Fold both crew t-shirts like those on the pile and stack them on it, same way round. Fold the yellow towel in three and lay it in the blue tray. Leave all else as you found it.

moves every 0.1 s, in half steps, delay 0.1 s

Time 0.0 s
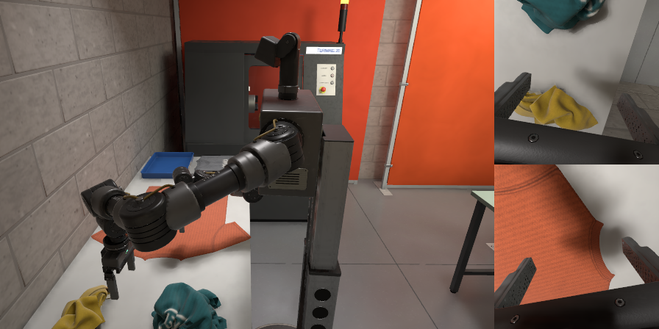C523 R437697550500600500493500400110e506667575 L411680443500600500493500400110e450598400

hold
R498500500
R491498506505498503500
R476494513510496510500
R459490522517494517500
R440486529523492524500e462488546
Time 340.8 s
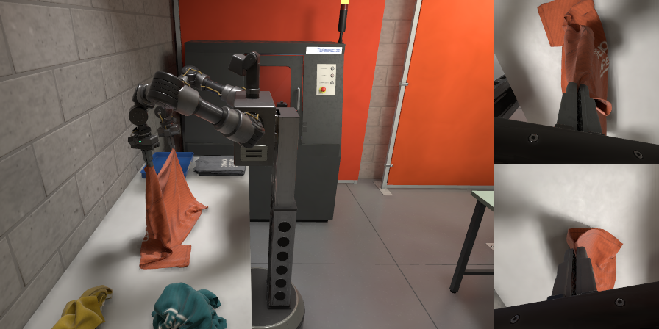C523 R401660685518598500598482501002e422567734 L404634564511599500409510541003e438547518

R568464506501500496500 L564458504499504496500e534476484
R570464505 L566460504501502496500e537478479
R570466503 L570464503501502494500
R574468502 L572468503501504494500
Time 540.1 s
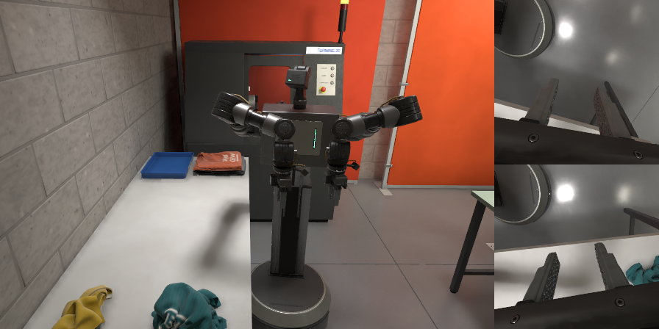C523 R535662528500600500512500401046e483573559 L587662534500600500512500401046e645572546

B573500500
B571500500
B570500500
B568500500
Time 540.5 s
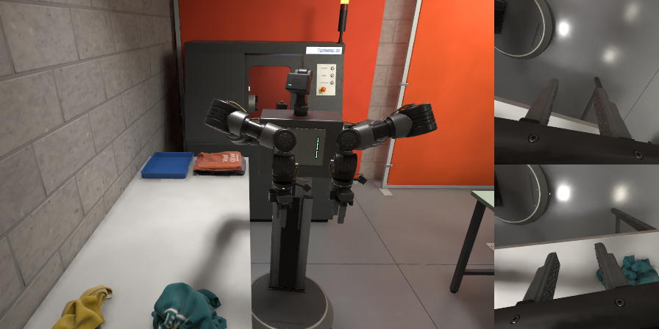C523 R532662497500600500512500401046e479573528 L584662504500600500512500401046e642572516

B565500500
B561500500
B559500500
B555500500
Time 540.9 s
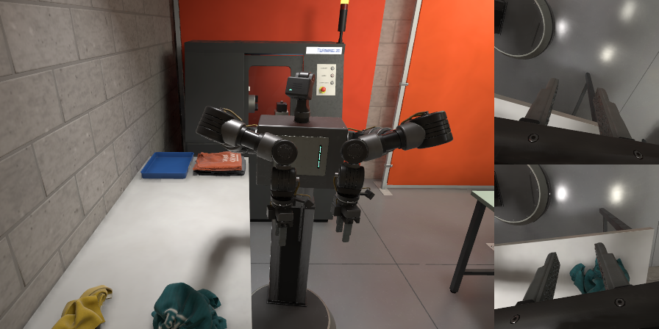C523 R529662470500600500512500401046e477573501 L581662477500600500512500401046e639572488

B552500500
B547500500
B544500500
B539500500
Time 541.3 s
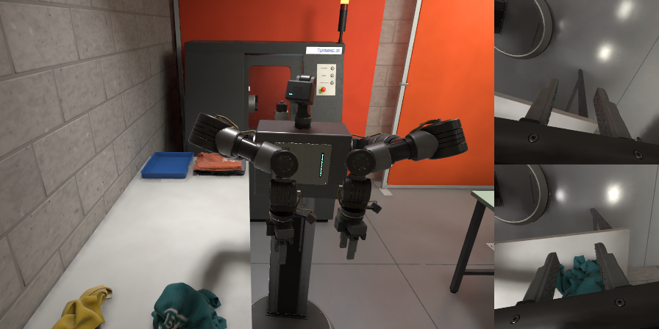C523 R526662450500600500512500401046e474573479 L579662456500600500512500401046e636572467

B535500500
B530500500
B525500500
B519500500
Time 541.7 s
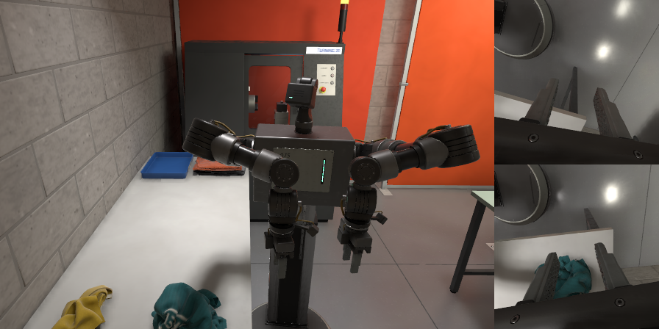C523 R525662436500600500512500401046e473573464 L577662442500600500512500401046e635572452

B515500500
B510500500
hold
B501500498
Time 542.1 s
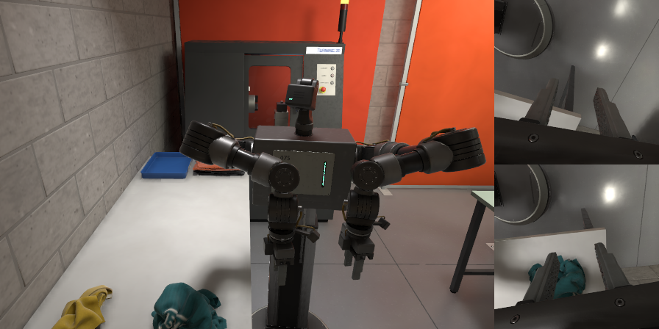C523 R524662430500600500512500401046e472573458 L577662437500600500512500401046e634572445

B501500492
B502500483
B503500474
R496502499 B505500467
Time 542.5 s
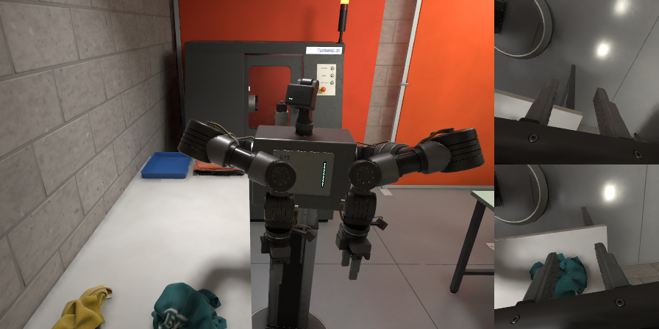C523 R521661431500600500509500400046e470573459 L573662436500600500509500400046e632572443

L496500499 B506500460
B506500453
B507500446
R498500502 B508500441
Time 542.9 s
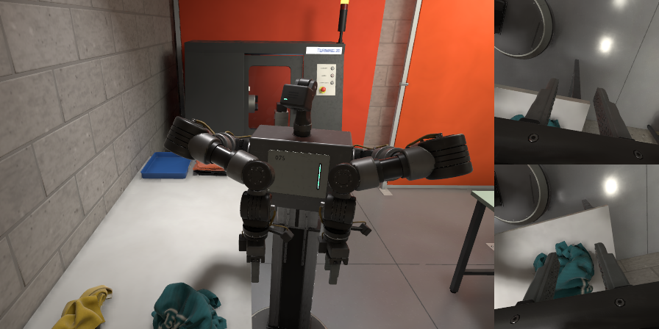C523 R506662434500600500497500400046e459573467 L558662432500600500497500400046e618572433

L498500500 B509499435
B510499429
R496500501 L496500501 B511499425
B511499422
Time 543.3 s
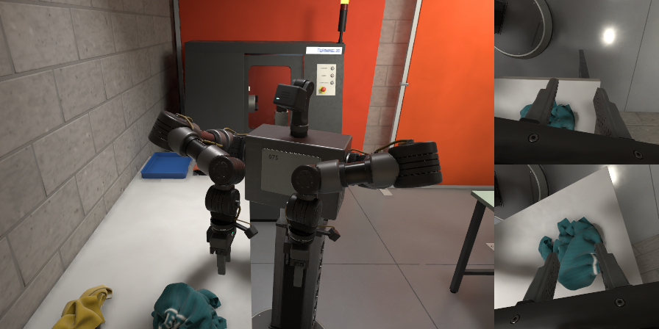C523 R483662441500600500477500403046e444573482 L534662430500600500478500402046e594572419

B511499419
B511499416
B512499414
B512499412
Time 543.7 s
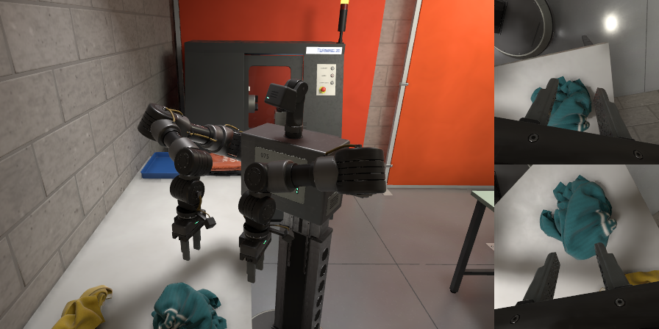C523 R457662457500600500455500411046e430573505 L504662434500600500455500410046e561572409

B512499413
B512499413
B512499414
B511499416
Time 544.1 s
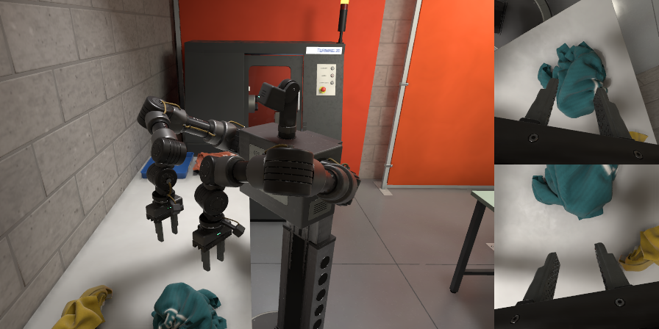C523 R435662480500600500434500425046e421573534 L475662445500600500434500425046e524572407

B511499419
B511499421
B510499425
B510499429
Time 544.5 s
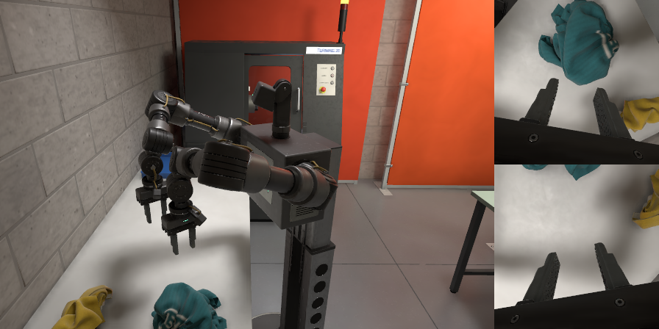C523 R420662505500600500418500442046e419573561 L451662462500600500419500442046e489572414

B509499435
B508499441
B507499447
B507499453
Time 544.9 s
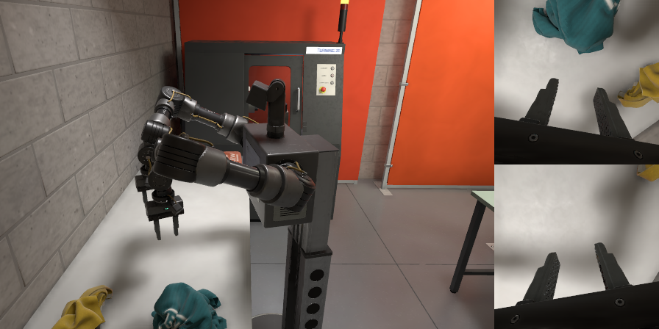C523 R413662527500600500409500458046e423573583 L435662479500600500409500458046e463572426

R502498498 L502500498 B506499460
B504499467
B503499475
R502500498 B502499483
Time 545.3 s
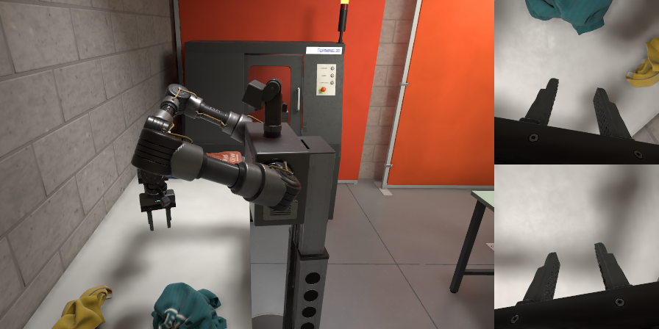C523 R411662541500600500405500469046e427573596 L428662491500600500405500468046e448572435

R501500496 L504498497 B501500491
hold
hold
hold
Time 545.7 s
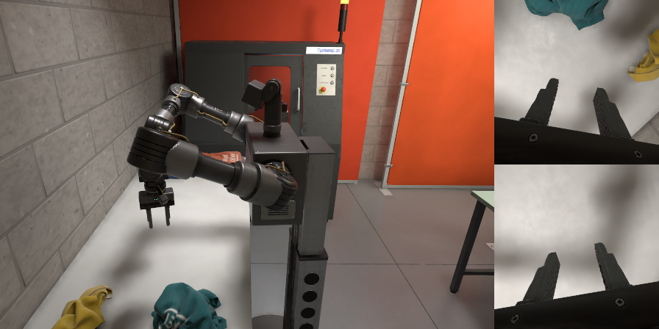C523 R411662543500600500404500471046e428573599 L427662493500600500404500470046e444572438

L500500500
hold
hold
hold
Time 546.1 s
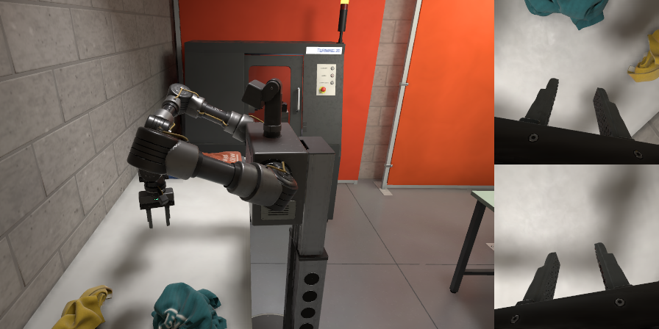C523 R411662543500600500404500471046e428573599 L427662493500600500404500470046e444572438

hold
L506496487498502500494
L509492474494506499500
L516486454489510498500e520476486
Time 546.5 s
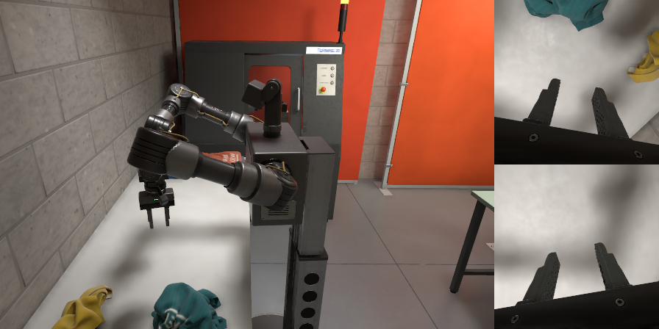C523 R411662543500600500404500471046e428573599 L427662492500600499404500471040e445572437

L520484443487514498500e529458491
L524482432484516499500e534454486
L529484427484516499500e531464482
L531486425481516497500
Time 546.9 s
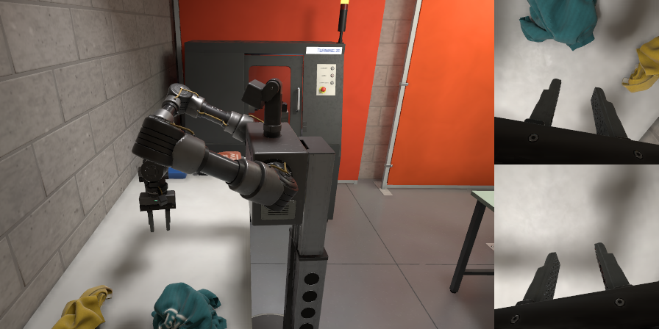C523 R411662543500600500404500471046e428573599 L431659481500600490402498480040e449565435

L531488425483516497500
L531494425483514497500e532472484
L531496427484510499500e534468486
L533498429486508499500e531476482
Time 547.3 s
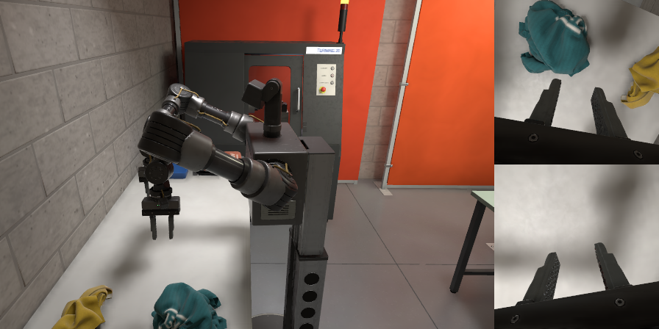C523 R411662543500600500404500471046e428573599 L436657466500598480401498490040e455561430

L536498430485508497500e525490473
L537500428485506497500e525496469
L537500428485506497500e525498469
L536500432487506498500e525498469
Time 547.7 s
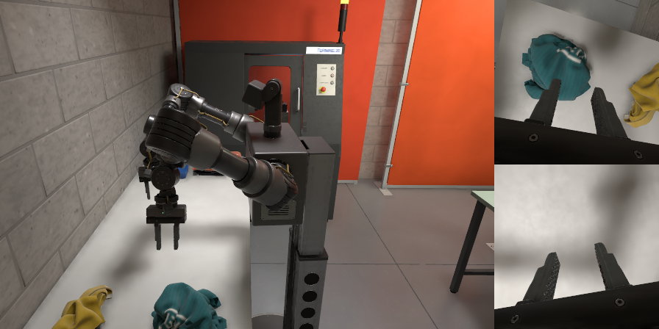C523 R411662543500600500404500471046e428573599 L443657452500596470400499495040e460558425

L533500439489506498500e525490479
L528500452489504498500e523480492
L522498463e518484499
L513500481496502499500
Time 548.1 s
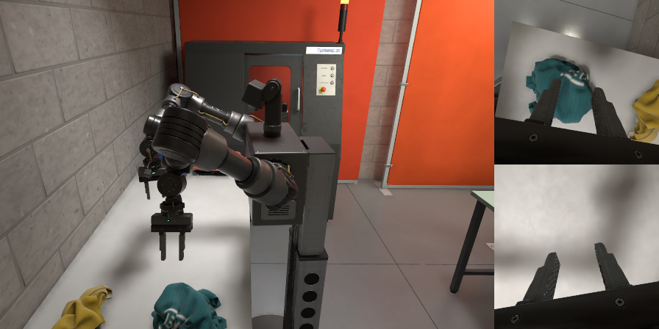C523 R411662543500600500404500471046e428573599 L449657441500593464400500498040e465556421

hold
hold
hold
L500498500
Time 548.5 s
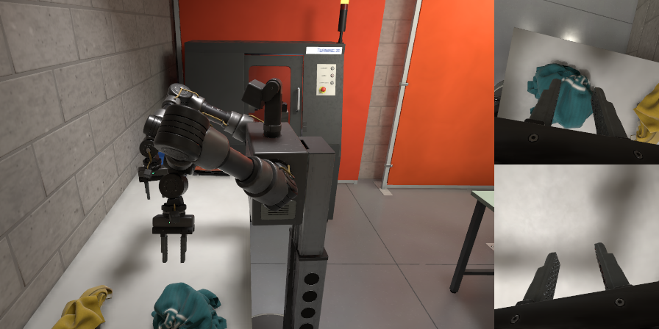C523 R411662543500600500404500471046e428573599 L450657440500593463400500499040e467555420

R500496500 L502496500
R500488500e500488500 L500486500e500488502
R500474500e500474500 L500474500e498474502
R500458500e500458500 L500458500e498458502
R502446502e502448500 L502446502e502450502
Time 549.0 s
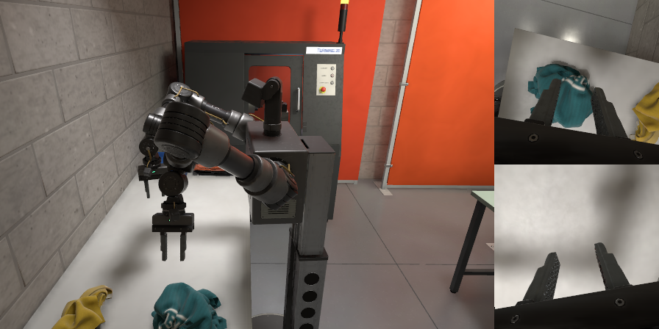C523 R411660543500600500404500471046e428571599 L450655440500593463400500499040e467553420

R502438502e504444501 L502440502e506444501
R502442500e502446502 L502442500e506446501
R500448500e500450500 L500446500e502448500
R500450500e500450500 L500448500e500450500
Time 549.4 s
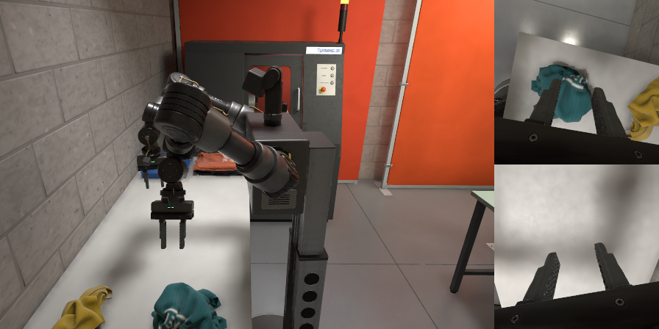C523 R411649543500600500404500471046e429561600 L450644440500593463400500499040e468542420

R498450500e500450500 L498450500e498452500
R500448500e500450500 L500450500e500450500
R500450500e500450500 L500450500e500450500
R502450500e500450500 L502450500e500450502
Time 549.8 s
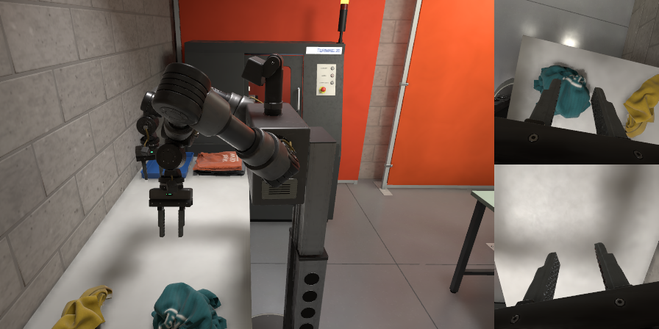C523 R411639543500600500404500471046e429551600 L450634440500593463400500499040e468533420

R500452500e500450500 L500452500e498452502
R500452500e500452500 L500454500e496454501
R500458500e498456498 L500458500e494456501
R500466500e496462499 L500466500e490462502
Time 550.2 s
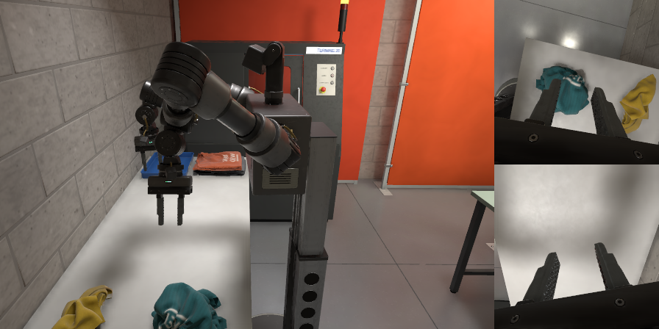C523 R411630543500600500404500471046e429542600 L450625440500593463400500499040e468523420

R500480500 L500480500e492476501
Le496492501
hold
hold
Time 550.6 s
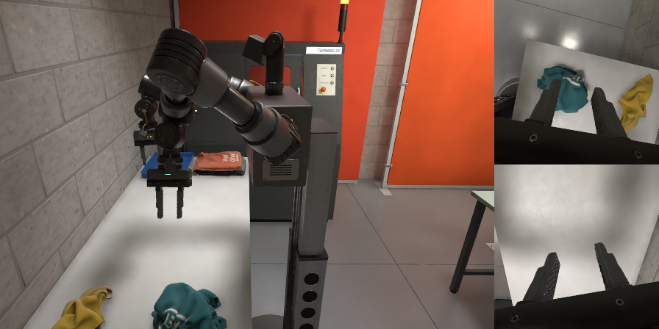C523 R411625543500600500404500471046e428537599 L450621440500593463400500499040e466518420

hold
hold
L500514502502494502496
L501532504505488505500
R500500500 L501556506508482509500
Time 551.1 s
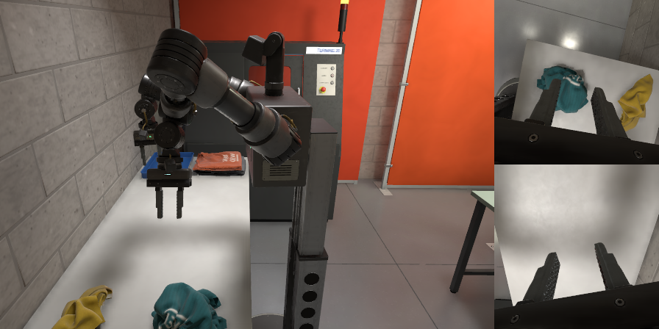C523 R411625543500600500404500471046e428537599 L450621440500593463400500498040e466519420

L501570506510476510500
L503582507512472512500
L503588507514470512500
L508592509515468514500
